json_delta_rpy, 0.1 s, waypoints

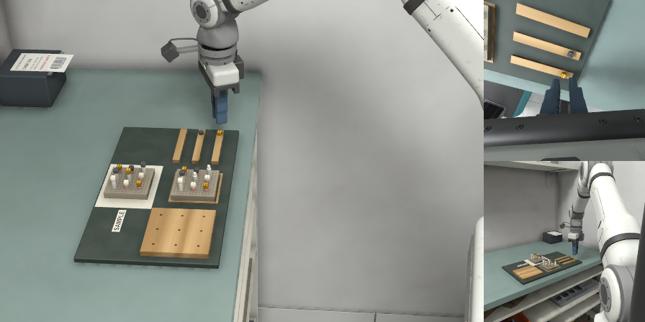R 645 -260 63, 0 0 -100, 55 -83 0, 12. Base. Camera 271 876 815, 23 -78 -58, -96 -27 -2

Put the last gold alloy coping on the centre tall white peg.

{"arm": {"position": {"x": 0.3, "y": 1.5, "z": -25.7}, "grip": 0.13}, "base": {"forward": -0.7, "left": 0.0, "turn_left": 0.0}}
